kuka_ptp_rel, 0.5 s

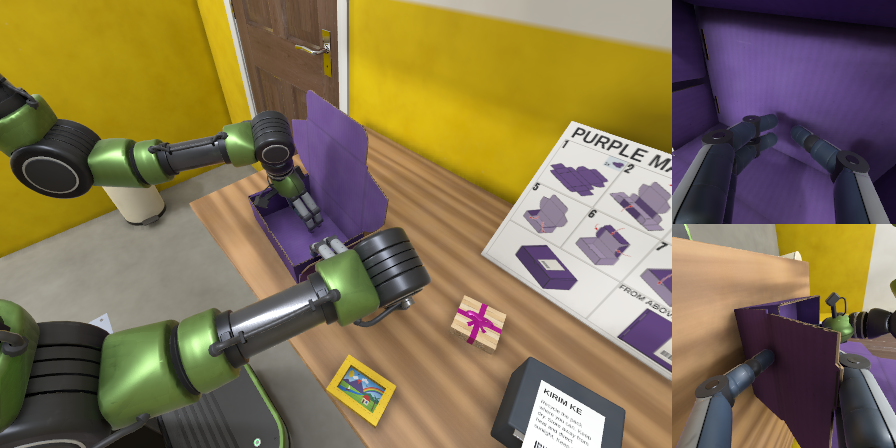R joints 15 -5 101 23 -98 -96, 445 -146 909, 11 89 -45, 6 45 89, 21, tips 0 -19 146, 12 18 147, -12 18 147. L joints -26 7 87 -19 -92 -62, 515 5 846, 17 -40 -90, 6 92 -40, 14, tips 0 16 145, 12 -15 147, -12 -14 147. Torso joints 716. Base. Camera 247 -448 1371, 42 56 -71, 78 -63 -3

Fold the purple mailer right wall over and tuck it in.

R: PTP_REL {A1 -7.48, A2 -0.29, A3 3.93, A4 -9.59, A5 -1.56, A6 6.66}
R: GRIP(20.2)
L: GRIP(31.4)
